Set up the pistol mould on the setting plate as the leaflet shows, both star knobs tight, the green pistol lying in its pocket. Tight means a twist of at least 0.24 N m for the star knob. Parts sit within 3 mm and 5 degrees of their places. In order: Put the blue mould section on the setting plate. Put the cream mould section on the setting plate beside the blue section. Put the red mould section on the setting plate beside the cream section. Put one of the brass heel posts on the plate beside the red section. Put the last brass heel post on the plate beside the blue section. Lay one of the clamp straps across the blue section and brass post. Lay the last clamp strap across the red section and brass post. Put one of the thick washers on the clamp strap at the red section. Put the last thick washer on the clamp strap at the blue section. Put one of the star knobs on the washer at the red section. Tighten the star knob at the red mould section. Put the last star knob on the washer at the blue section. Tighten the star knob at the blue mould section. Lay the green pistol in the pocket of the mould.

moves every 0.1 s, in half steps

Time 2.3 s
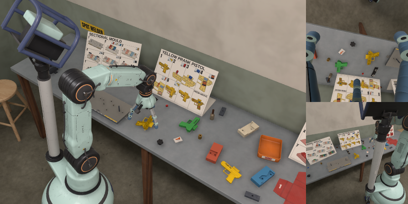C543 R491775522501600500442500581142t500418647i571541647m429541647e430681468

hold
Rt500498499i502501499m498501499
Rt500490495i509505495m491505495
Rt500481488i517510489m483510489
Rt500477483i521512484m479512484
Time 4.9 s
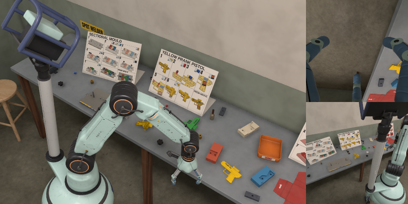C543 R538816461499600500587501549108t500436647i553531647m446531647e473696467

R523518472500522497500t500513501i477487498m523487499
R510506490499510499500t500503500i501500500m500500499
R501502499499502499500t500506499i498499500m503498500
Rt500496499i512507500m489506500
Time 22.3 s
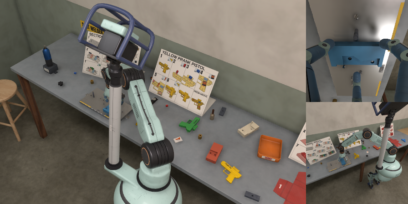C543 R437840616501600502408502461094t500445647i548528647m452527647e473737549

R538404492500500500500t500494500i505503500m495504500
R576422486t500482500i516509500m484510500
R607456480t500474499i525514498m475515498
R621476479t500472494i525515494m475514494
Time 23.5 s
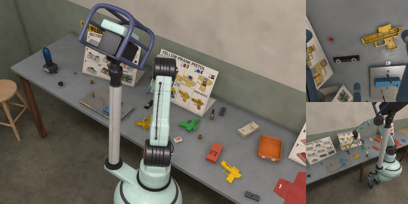C543 R511822602499600504403500477142t500409641i578546641m422545641e511709530

R618500476504572504500
R607502480504582507500
R593502483505584510500
R589504482503588511500
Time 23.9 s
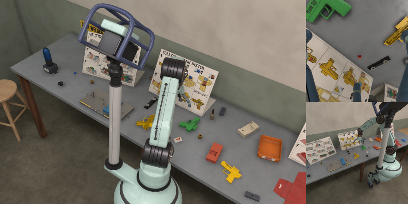C543 R534822598496599509408492539142t500409641i578546641m422545641e521707525

R587504483502588513500
R584504483502586513500
R584504483502586516500
R587504483501586517500
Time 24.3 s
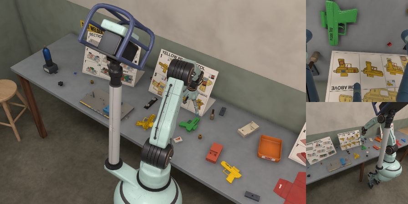C543 R553823594492599515453483587142t500409641i578546641m422545641e529708523

R587504483499586518500
R587504483498586520500
R584504483498584520500
R586504482496586521500
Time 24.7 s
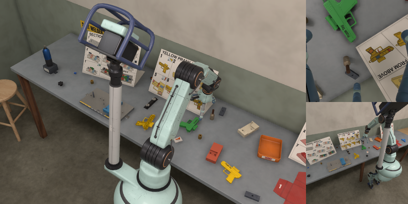C543 R572824590487597520520482596142t500409641i578546641m422545641e538711521

R584504483495584523500
R586504485497584524500
R587504483495584526500
R587504483494584527500
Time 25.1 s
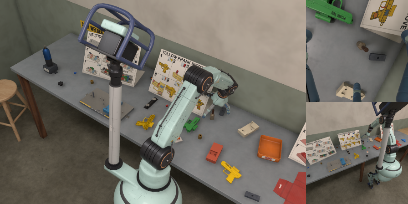C543 R591825587483595526577496564142t500409641i578546641m422545641e548716521

R586506485492584529500
R584506483492582529500
R586504482491582530500
R586504482490580531500
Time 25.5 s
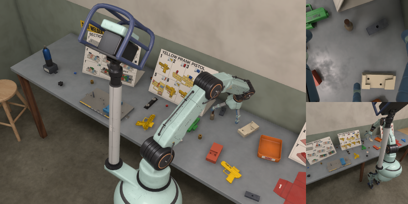C543 R610825583479593531598520506142t500409641i578546641m422545641e559724519

R586506485488580533500
R586506485488580533500
R584508483488580536500
R584512483488578536500
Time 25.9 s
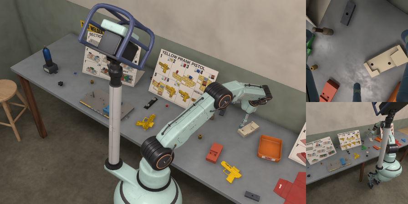C543 R629827579475590537574542448142t500409641i578546641m422545641e572738517

R577520485488570533500
R551534490491546522500
R523544496496522510500
R506528500500508503500
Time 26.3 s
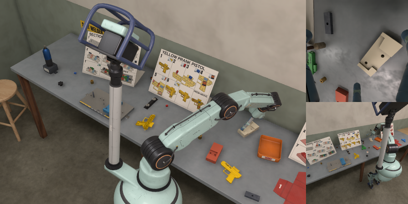C543 R638834578473588539549547427142t500409641i578546641m422545641e581752516

R500510500
R500500500
hold
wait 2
R500518500
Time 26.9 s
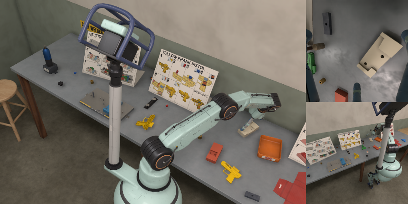C543 R638834578474588540549547427142t500409641i578546641m422545641e581753516

R499538501499500499500
R499546501
R500542500
R500538500
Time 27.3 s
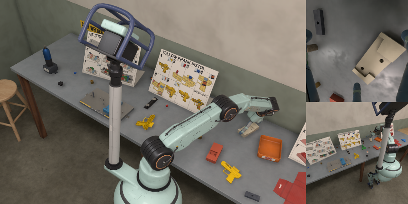C543 R638843578474588539549547426142t500409641i578546641m422545641e582757517

R500532500
R500518500
hold
hold
hold
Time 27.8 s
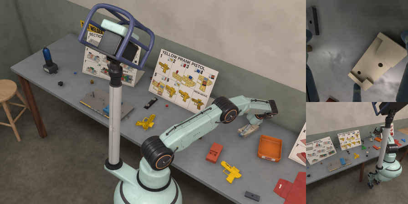C543 R638847578474588539549547426142t500409641i578546641m422545641e582760517

R500502500t500506504i497498503m503498503
hold
Ri496497503m504498503
Rt500503502i494496504m506497504
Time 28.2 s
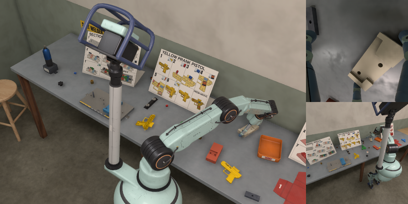C543 R638848578474588539549547426142t500414644i576544644m424544644e582760517

Ri494496503m506497503
Rt500502501i494497502m506496502
Rt500503501i495497500m502498500
Rt500504501i499500500m499500500
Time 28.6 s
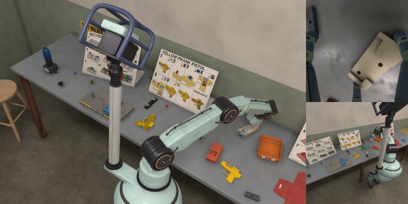C543 R638848578474588539549547426142t500417646i570540646m429540646e582760517

Rt500504500i501501500m499501500
Rt500504500
Rt500505500m500501500
Rt500505500
hold
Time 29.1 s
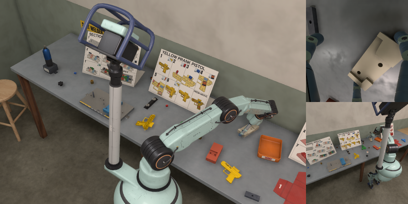C543 R638848578474588539549547426142t500426647i571541646m427542646e582760517

Rt500502500
Rt500502500
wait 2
Rt500499501i495497502m505497502
Rt500503502i490494504m510494504
Rt500501500i499500500m501500500
Rt500500499m499501499
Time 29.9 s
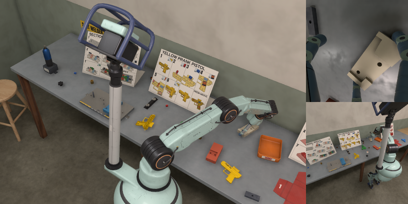C543 R638848578474588539549547426138t500429647i569539647m429540646e582760517

Ri501502499
Rt500500499m500501500
Rt500501500
Rt500499500i499500500m503499501
Rt500501501i493496502m509496503
Rt500506502i486493504m515492505
Rt500510502i483491505m518490505
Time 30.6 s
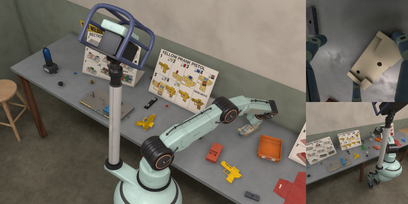C543 R638848578474588539549547426133t500432648i568537647m431537647e582760517

hold
hold
hold
Ri484496504
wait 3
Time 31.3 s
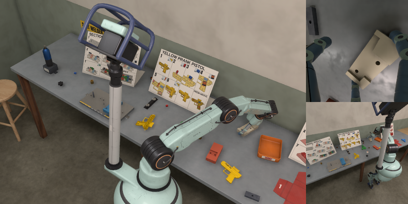C543 R638848578474588539549547426126t500438649i568534648m432534648e582760517

hold
R500496500
R500488500
R500466500
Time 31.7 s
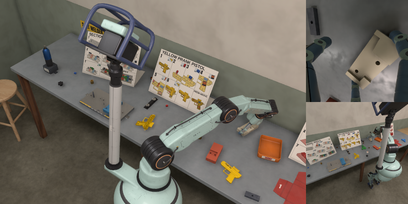C543 R638846578474588539549547426126t500438649i568534648m432534648e582759517

R499442499500498500500
R494412500500496497500
R484396502501488493500
R455408501501466479500
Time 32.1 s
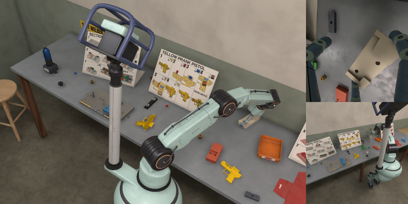C543 R636827578476589538557545431126t500438649i568533648m432534648e578748516

R425432501499442466500
R408458501499430460500
R404480503497426462500
R407492503495424465500
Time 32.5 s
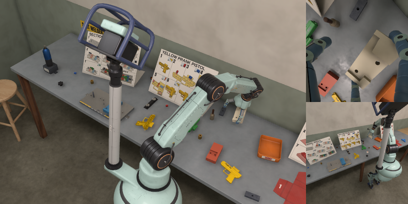C543 R616820578486595527594522472126t500438649i567533648m431533648e562725517

R404496503492422465500
R405496502492424468500
R405494502489422471500
R405494502486420474500
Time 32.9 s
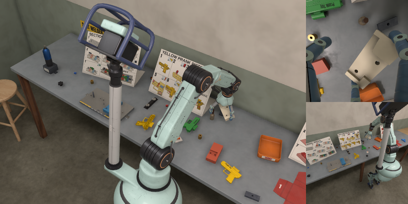C543 R598819578496599517597500523126t500438649i567533648m431533648e546713517

R404496503484420476500
R405496504482422478500
R407496503480422481500
R407496503477422484500
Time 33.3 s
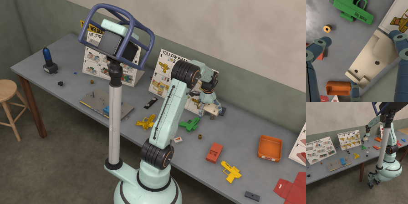C543 R574819579509600502559493581126t500438649i567533648m431533648e533706517

R405496502475422485500
R408496501474424487500
R415498503473430491500
R435498502477446495500
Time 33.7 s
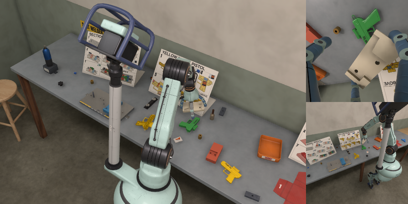C543 R555818579521597491507508599126t500438649i568533648m432533648e524704519

R455498501486464498500
R477498501493482499500
hold
R500500500
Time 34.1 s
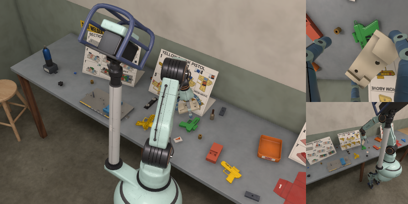C543 R551818579523597488494513599126t500438649i567533648m431533648e521704520

hold
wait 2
B497503500
B491508500
B484514500
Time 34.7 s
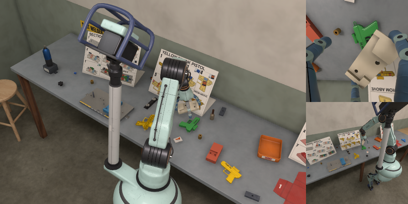C543 R550818579523597488495513599126t500438649i567533648m431533648e519704519

R494498497500500500500 B478519501
R496498499 B472524501
B468528501
B464531501
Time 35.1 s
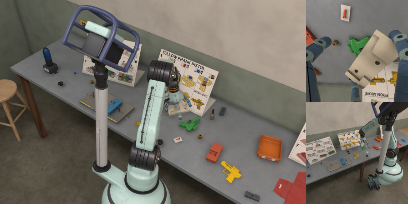C543 R534818575522597488494513599126t500438649i567533648m431533648e504704516

B461533501
B460535500
B459536500
B461533501
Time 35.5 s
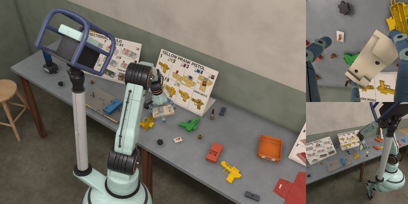C543 R510818570523597488494513599126t500438649i567533648m431533648e481704511

B463531501
B466529501
B471525501
B477521501
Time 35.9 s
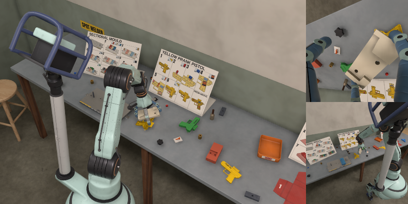C543 R491818565523597488494513599126t500438649i568533648m432533648e462704506

B482516500
B489510500
B495504500
B500503500
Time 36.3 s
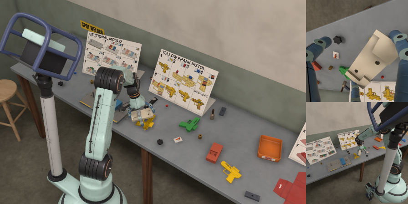C543 R483818563523597488494513599126t500438649i568533648m431533648e454704504

B504506500
B507512500
B509517500
B511522500
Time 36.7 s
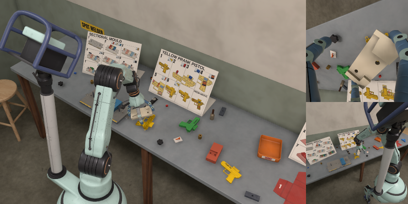C543 R482818568523597488494513599126t500438649i567533648m431533648e452704509

B513526500
B515529500
B517532500
B518534500
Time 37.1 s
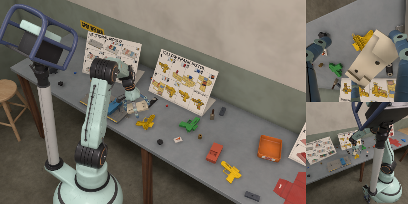C543 R475818581523597488494513599126t500438649i567533648m431533648e446704522

B519536499
B519536499
B519536500
B519535500
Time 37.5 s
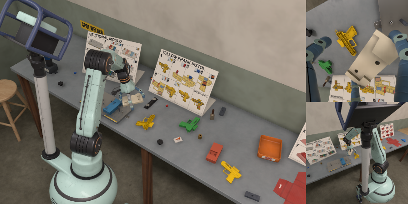C543 R467818597523597488494513599126t500438649i567533648m431533648e438704538

B518533500
B517531500
B515528500
B513524500
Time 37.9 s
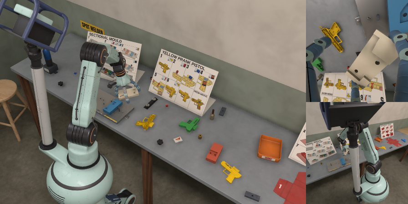C543 R460818612523597488494514599126t500438649i567533648m431533648e431704552

B510520500
B508516500
B506511500
B503505500
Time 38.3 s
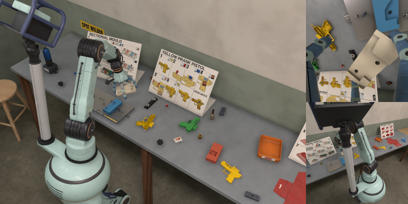C543 R457818619523597488494514599126t500438649i567533648m431533648e427704560

hold
hold
hold
hold
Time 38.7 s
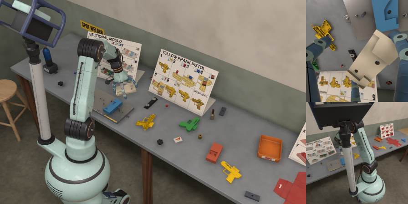C543 R457818619523597488494513599126t500438649i567533648m431533648e427704560

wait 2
R500500500
R500500500
R494500500497494500500
R477506501490478499500
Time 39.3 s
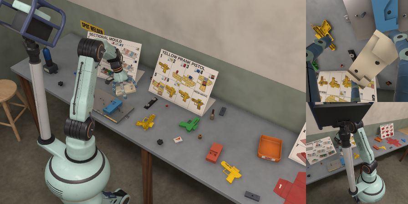C543 R456818619523597488492514599126t500438649i567533648m431533648e427704560

R455512501480460498500
R434518504470440500500
R421522505465430500500
R418528505460428501500
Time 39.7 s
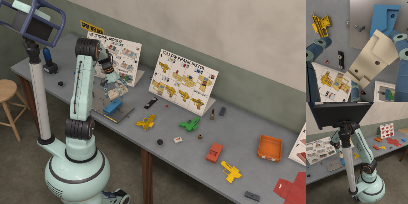C543 R443822620531593479454534582126t500438649i567533648m431533648e421708567

R428532504463436504500
R452538502475458504500
R477536501487480502500
R492522500
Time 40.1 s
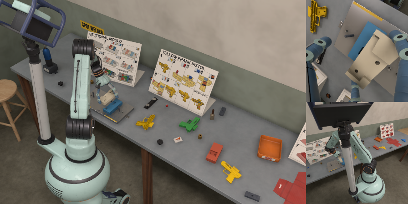C543 R432830620538588472430547553126t500438649i567533648m431533648e415714576

R499506499499498501500
hold
hold
R492510506503502503500
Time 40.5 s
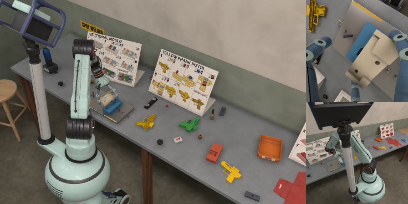C543 R432831620538588472429547552126t500438649i567533648m431533648e415715576

R485522510
R482526513503502503500
R483528512
R490528507503500503500
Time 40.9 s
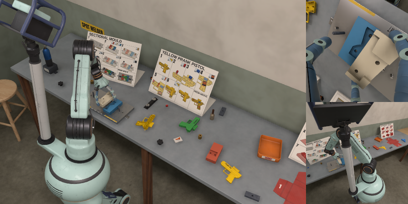C543 R428837623536589473429545554126t500438649i567533648m431533648e413718580

R497526503
R499516501
hold
R499500499
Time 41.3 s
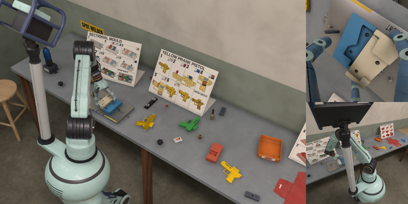C543 R428840623535590473429544554126t500438649i567533648m431533648e413720582

hold
hold
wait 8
R501500499
R501504496
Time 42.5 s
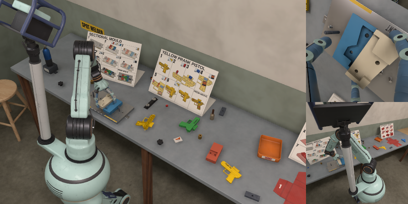C543 R428841623535590474429544554126t500438649i567533648m431533648e413720582

R500508497
R500510500
R500510500
R500510500
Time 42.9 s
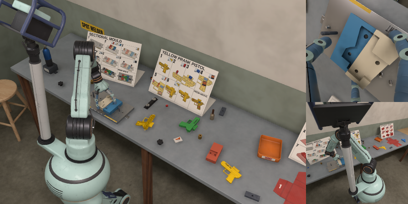C543 R428843622535590474429544554126t500438649i567533648m431533648e413721583

R500510500
R500510500
R500506500
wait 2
Rt500499500i486496503m514496504
Rt500491499i494500501m507500502
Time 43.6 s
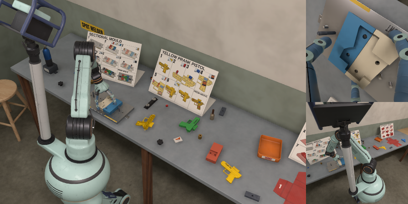C543 R428845623535590474428544554126t500438649i568532648m431533648e413722583

Rt500479496i505507497m496507497
Rt500476494i511511494m490510494
R500502500i511511494m490510494
Rt500490497i507508496m493508496
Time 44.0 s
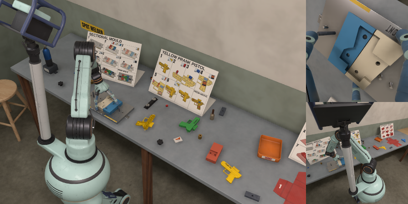C543 R428845622535590474429544554142t500414644i576541644m424541643e413722584

Ri502504498m498504498
Rt500499499m500502500
Ri499500500m501500500
hold
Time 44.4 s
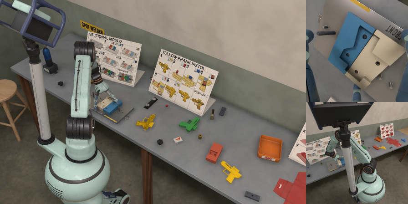C543 R428845622535590474429544554142t500411642i578545642m422545642e413722584

hold
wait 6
R501470501
R504436498
R515410490
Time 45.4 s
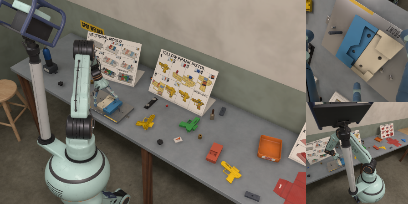C543 R429836622535590474429544554142t500411642i578545642m422545642e414718580

R533404479t500498499i501501499m499501499
R567426461497498500500
R596464445
R610488436499498499500
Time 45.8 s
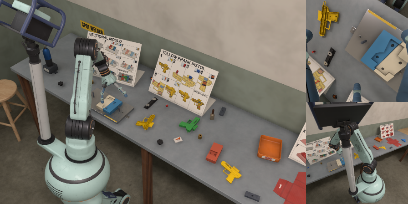C543 R445822613535590474428544553142t500409641i579546641m421546641e420707567

R610500433499496499500
R612502433
R612504433500496497500
R610504433
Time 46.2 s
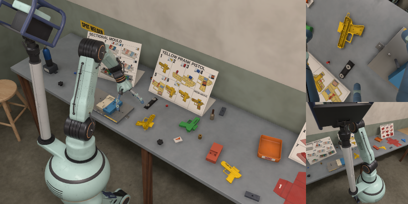C543 R470823597536590475426544551142t500409641i579546641m421546641e428703558

R610504433
R610504436499496499500
R614504434
R611504434500498497500
